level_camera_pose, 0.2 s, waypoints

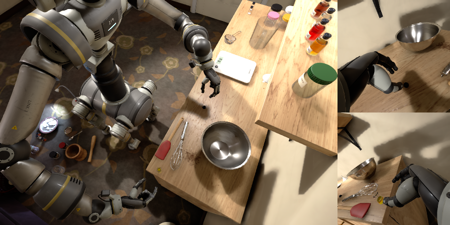R -77 714 50, 53 35 77, 82 1 -57, 27, tips 13 12 105, 13 66 106, 5 37 62, -8 34 56, -18 32 50. L 177 670 440, -18 92 -34, -82 5 57, 29, tips 12 -18 104, 20 -60 105, 5 -60 105, -9 -34 55, -18 -34 49. Camera 769, 0 89 45, 100 0 0
R481679263553535577582501443027t500500500i500500500m500500500r500500500l500500500 L544668360482592466418505557029t500500500i500500500m500500500r500500500l500500500

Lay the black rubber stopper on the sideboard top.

R480674260555544572580499440027i500499500 L544664363478588458416504554030i500499500r500501500l500500499
